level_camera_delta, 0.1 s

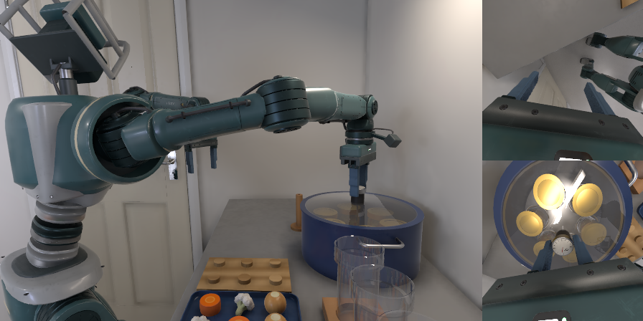R 295 207 704, 0 100 0, -69 0 -72, 39. L -141 179 954, 0 100 -1, -69 -1 -73, 90. Base. Camera 392, -1 17 99, 100 4 0

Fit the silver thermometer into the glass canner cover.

R500500500500500500520 L500500500
